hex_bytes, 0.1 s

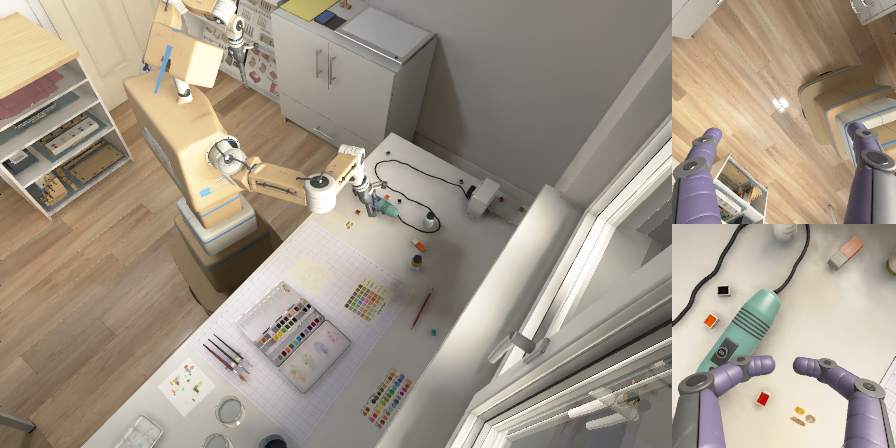R 181 1331 941, 42 91 -4, -9 0 -100, 16, tips 0 -16 130, 0 16 130. L -371 1215 1551, 0 100 0, 30 0 -95, 126, tips 0 75 146, 0 -74 147. Base. Camera 1406, 2 84 55, 100 -2 0

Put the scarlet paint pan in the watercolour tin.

7967DC8078227FA7B2DEB8008008008008008007FC8027FE8008008000008008008008008008008007FF7FD
